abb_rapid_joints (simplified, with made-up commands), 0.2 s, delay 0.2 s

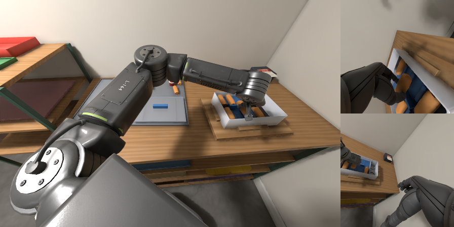R joints 15 132 18 108 -55 71 -154, 399 -318 389, 0 0 -100, 100 0 0, 81, tips 13 -10 103, 18 89 104, 3 90 105, -11 90 102, -24 88 86. L joints 99 17 -98 95 55 -63 27, 582 -38 122, 40 30 -86, -60 80 0, 14, tips 12 -21 105, 12 -57 106, 5 -38 53, -9 -36 47, -18 -35 43. Torso joints 620. Base. Head 33 48. Camera 119 41 468, 56 36 -75, 54 -84 0
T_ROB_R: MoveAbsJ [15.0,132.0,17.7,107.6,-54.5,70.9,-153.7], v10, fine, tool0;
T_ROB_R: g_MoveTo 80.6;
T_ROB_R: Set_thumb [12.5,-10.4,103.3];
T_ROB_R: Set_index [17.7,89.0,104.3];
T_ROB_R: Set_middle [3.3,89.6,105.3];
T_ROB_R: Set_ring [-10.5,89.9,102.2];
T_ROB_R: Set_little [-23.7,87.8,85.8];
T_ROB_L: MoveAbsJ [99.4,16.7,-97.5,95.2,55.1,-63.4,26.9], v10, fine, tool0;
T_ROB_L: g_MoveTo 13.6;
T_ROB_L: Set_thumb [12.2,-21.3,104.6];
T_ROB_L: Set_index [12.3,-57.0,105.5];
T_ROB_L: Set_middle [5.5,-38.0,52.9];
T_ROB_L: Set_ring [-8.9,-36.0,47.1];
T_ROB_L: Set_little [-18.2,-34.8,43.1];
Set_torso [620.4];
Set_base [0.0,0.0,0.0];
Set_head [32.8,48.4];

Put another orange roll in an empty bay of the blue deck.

T_ROB_L: MoveAbsJ [95.8,16.7,-99.2,95.3,50.4,-61.9,29.1], v100, fine, tool0;
T_ROB_L: g_MoveTo 0.0;
T_ROB_L: Set_thumb [13.4,-33.4,101.5];
T_ROB_L: Set_index [14.1,-44.4,102.3];
T_ROB_L: Set_middle [5.5,-38.0,52.8];
T_ROB_L: Set_ring [-9.1,-36.2,47.0];
T_ROB_L: Set_little [-17.8,-34.8,43.1];
Set_base [-0.1,0.0,0.0];
